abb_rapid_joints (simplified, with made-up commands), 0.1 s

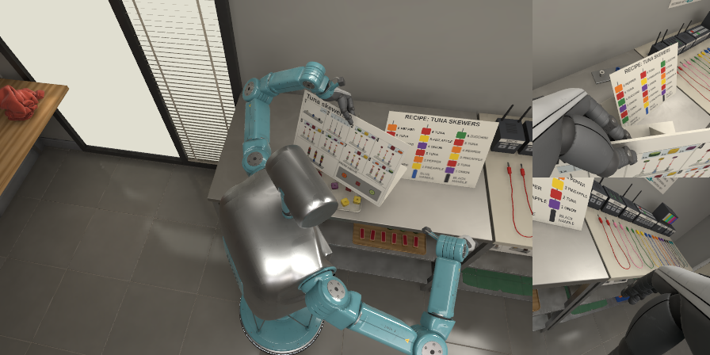R joints 65 48 -46 110 49 -90 45, 536 -254 221, 0 0 -100, 100 0 0, 96, tips 15 -12 123, 21 106 124, 4 106 125. L joints 106 70 -54 119 101 -93 109, 409 243 443, 10 -73 -68, -76 -49 42, 0, tips 14 -39 124, 21 -49 125, 5 -52 124. Torso joints 354. Base. Camera -142 -426 1433, 16 50 -85, 91 -40 -6
T_ROB_R: MoveAbsJ [65.2,48.0,-45.9,109.9,49.2,-90.1,44.8], v10, fine, tool0;
T_ROB_R: g_MoveTo 96.0;
T_ROB_R: Set_thumb [15.0,-12.0,123.1];
T_ROB_R: Set_index [21.2,105.6,124.3];
T_ROB_R: Set_middle [4.1,106.3,125.3];
T_ROB_L: MoveAbsJ [105.5,70.1,-53.9,119.5,100.8,-93.0,108.9], v10, fine, tool0;
T_ROB_L: g_MoveTo 0.0;
T_ROB_L: Set_thumb [14.4,-38.5,124.0];
T_ROB_L: Set_index [21.0,-48.7,125.1];
T_ROB_L: Set_middle [5.5,-52.1,123.9];
Set_torso [354.0];
Set_base [0.0,0.0,0.0];

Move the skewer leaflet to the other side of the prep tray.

T_ROB_R: MoveAbsJ [65.2,48.0,-46.0,109.9,49.2,-90.2,44.9], v10, fine, tool0;
T_ROB_L: MoveAbsJ [104.6,80.6,-50.5,120.8,107.5,-94.0,101.8], v500, fine, tool0;
T_ROB_L: Set_thumb [22.0,-74.6,104.0];
T_ROB_L: Set_index [18.1,-23.8,111.1];
T_ROB_L: Set_middle [5.0,-40.7,117.8];
